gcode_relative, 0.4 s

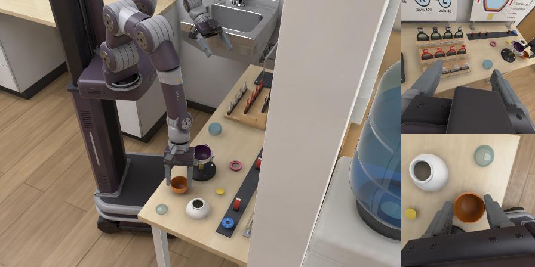R 288 -465 45, 0 -31 -95, -100 0 0, 60. L 382 52 244, 53 -65 -54, -73 -68 11, 94. Base. Camera 455 -1317 1062, -8 73 -68, 99 10 -1

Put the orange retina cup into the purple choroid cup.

T1 G91 G1 X1.3 Y1.5 Z34.0 A0.0 B0.0 C0.3 S57.2
T2 G91 G1 X0.1 Y-0.3 Z0.0
